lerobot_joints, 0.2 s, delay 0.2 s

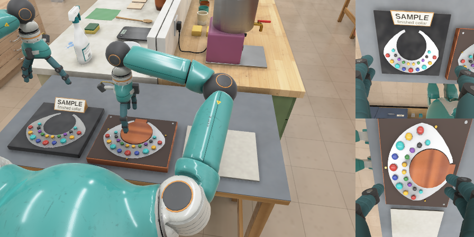R joints 128 44 -66 101 107 -101 81, 434 0 154, 0 0 -100, 99 13 0, 99, tips 0 -59 145, 12 57 147, -12 57 147. L joints 142 84 -88 92 -65 105 -50, 500 304 231, 0 0 -100, 0 -100 0, 126, tips 0 75 145, 12 -74 147, -12 -74 147. Torso joints 372. Base. Camera -206 -265 757, 73 11 -67, 15 -99 0
{"right_j1.pos": 127.5, "right_j2.pos": 43.6, "right_j3.pos": -66.0, "right_j4.pos": 100.5, "right_j5.pos": 107.0, "right_j6.pos": -100.6, "right_j7.pos": 80.9, "right_grip.pos": 79, "right_thumb_x.pos": 0.0, "right_thumb_y.pos": -59.3, "right_thumb_z.pos": 145.3, "right_index_x.pos": 11.5, "right_index_y.pos": 57.3, "right_index_z.pos": 146.7, "right_middle_x.pos": -11.5, "right_middle_y.pos": 57.1, "right_middle_z.pos": 146.7, "left_j1.pos": 141.8, "left_j2.pos": 83.7, "left_j3.pos": -88.2, "left_j4.pos": 91.9, "left_j5.pos": -65.5, "left_j6.pos": 105.1, "left_j7.pos": -49.7, "left_grip.pos": 100, "left_thumb_x.pos": 0.0, "left_thumb_y.pos": 75.1, "left_thumb_z.pos": 145.4, "left_index_x.pos": 11.5, "left_index_y.pos": -74.0, "left_index_z.pos": 146.6, "left_middle_x.pos": -11.5, "left_middle_y.pos": -74.0, "left_middle_z.pos": 146.6, "t1.pos": 372.2, "forward.pos": 0.0, "left.pos": 0.0, "turn_left.pos": 0.0}

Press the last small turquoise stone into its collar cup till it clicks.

{"right_j1.pos": 139.4, "right_j2.pos": 37.4, "right_j3.pos": -68.3, "right_j4.pos": 91.6, "right_j5.pos": 115.1, "right_j6.pos": -101.7, "right_j7.pos": 82.5, "right_grip.pos": 79, "right_thumb_x.pos": 0.0, "right_thumb_y.pos": -58.8, "right_thumb_z.pos": 145.0, "right_index_x.pos": 11.5, "right_index_y.pos": 57.7, "right_index_z.pos": 146.7, "right_middle_x.pos": -11.5, "right_middle_y.pos": 57.7, "right_middle_z.pos": 146.6, "left_j1.pos": 141.8, "left_j2.pos": 83.7, "left_j3.pos": -88.1, "left_j4.pos": 91.8, "left_j5.pos": -65.5, "left_j6.pos": 105.1, "left_j7.pos": -49.7, "left_grip.pos": 100, "left_thumb_x.pos": 0.0, "left_thumb_y.pos": 75.1, "left_thumb_z.pos": 145.4, "left_index_x.pos": 11.5, "left_index_y.pos": -74.0, "left_index_z.pos": 146.6, "left_middle_x.pos": -11.5, "left_middle_y.pos": -74.0, "left_middle_z.pos": 146.6, "t1.pos": 371.8, "forward.pos": 0.2, "left.pos": 0.1, "turn_left.pos": 0.0}
